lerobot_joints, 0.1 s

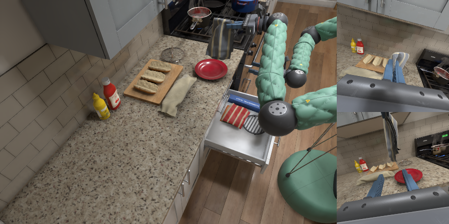R joints 45 20 -84 116 -44 -93 82, 677 97 614, 100 -4 0, -4 -100 0, 50. L joints 69 36 -77 119 -5 -88 81, 836 76 805, 98 11 -17, 11 -99 0, 4. Torso joints 870. Base. Camera 567 1069 1366, 37 -53 -76, -87 -49 -8
{"right_j1.pos": 44.5, "right_j2.pos": 20.2, "right_j3.pos": -84.0, "right_j4.pos": 116.4, "right_j5.pos": -43.8, "right_j6.pos": -92.9, "right_j7.pos": 82.0, "right_grip.pos": 46, "left_j1.pos": 69.1, "left_j2.pos": 36.2, "left_j3.pos": -77.2, "left_j4.pos": 119.4, "left_j5.pos": -4.8, "left_j6.pos": -88.2, "left_j7.pos": 81.3, "left_grip.pos": 4, "t1.pos": 869.6, "forward.pos": 0.0, "left.pos": 0.0, "turn_left.pos": 0.0}

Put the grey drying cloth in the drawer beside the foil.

{"right_j1.pos": 45.5, "right_j2.pos": 21.5, "right_j3.pos": -84.0, "right_j4.pos": 116.3, "right_j5.pos": -44.2, "right_j6.pos": -89.8, "right_j7.pos": 83.0, "right_grip.pos": 66, "left_j1.pos": 69.1, "left_j2.pos": 36.2, "left_j3.pos": -77.2, "left_j4.pos": 119.3, "left_j5.pos": -4.8, "left_j6.pos": -88.3, "left_j7.pos": 81.3, "left_grip.pos": 0, "t1.pos": 869.7, "forward.pos": -0.1, "left.pos": -0.2, "turn_left.pos": 0.0}
